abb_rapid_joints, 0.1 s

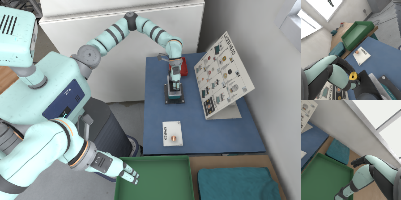R joints 118 71 -77 117 -125 99 -136, 480 -139 351, 0 0 -100, 100 0 0, 81, tips 13 -10 103, 18 89 104, 3 90 105. L joints 57 94 -54 102 -74 62 115, 474 348 159, 0 0 -100, -49 87 0, 21, tips 13 -20 104, 17 -53 105, 4 -53 105. Torso joints 225. Base. Camera 636 -160 801, -32 48 -82, 91 41 -11
T_ROB_R: MoveAbsJ [118.2,70.6,-77.3,117.0,-125.5,98.8,-136.0], vmax, fine, tool0;
T_ROB_R: g_MoveTo 80.6;
T_ROB_R: Set_thumb [12.6,-10.3,103.3];
T_ROB_R: Set_index [17.8,89.0,104.3];
T_ROB_R: Set_middle [3.4,89.6,105.3];
T_ROB_L: MoveAbsJ [56.7,93.9,-53.9,102.0,-73.6,61.6,115.2], vmax, fine, tool0;
T_ROB_L: g_MoveTo 20.8;
T_ROB_L: Set_thumb [12.6,-19.9,104.4];
T_ROB_L: Set_index [17.4,-53.1,105.3];
T_ROB_L: Set_middle [3.8,-53.4,105.1];
Set_torso [224.9];
Set_base [0.0,0.0,0.0];

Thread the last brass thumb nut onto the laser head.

T_ROB_R: MoveAbsJ [118.2,70.6,-77.4,116.9,-125.4,98.8,-136.0], vmax, fine, tool0;
T_ROB_L: MoveAbsJ [61.5,86.8,-55.7,91.6,-74.9,82.6,84.1], vmax, fine, tool0;
T_ROB_L: g_MoveTo 5.8;
T_ROB_L: Set_thumb [14.7,-37.9,99.4];
T_ROB_L: Set_index [17.7,-41.9,101.6];
T_ROB_L: Set_middle [3.4,-47.4,102.5];
Set_base [-0.1,0.0,0.0];
